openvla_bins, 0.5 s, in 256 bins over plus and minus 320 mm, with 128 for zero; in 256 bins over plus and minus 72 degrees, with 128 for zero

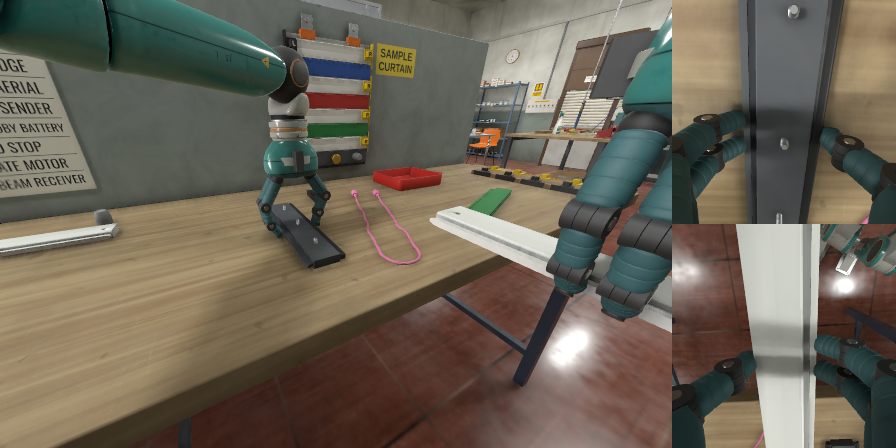R 185 30 158, 0 91 41, -88 20 -43, 42, tips 0 -29 145, 12 31 146, -12 31 146. L -73 -3 447, 2 91 40, 88 -20 42, 57, tips 0 37 145, 12 -38 146, -12 -38 146. Base. Head 0 24. Camera 1056, 0 -91 -41

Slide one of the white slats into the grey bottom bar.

128 128 128 128 128 128 56 128 128 128 128 128 128 128 128 128 128 128 128 128 128 128 164 128 135 128 128 121 128 128 121 128 128 128 128 128 128
